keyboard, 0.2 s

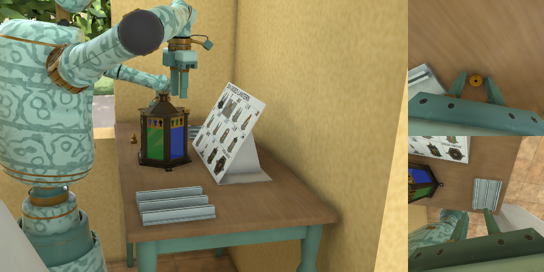R -65 234 1177, 0 100 -1, 57 0 -82, 34. L -174 540 1835, -1 100 0, -78 0 63, 44. Base. Camera 1336, 1 29 96, 100 -2 0

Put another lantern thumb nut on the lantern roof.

L> x40
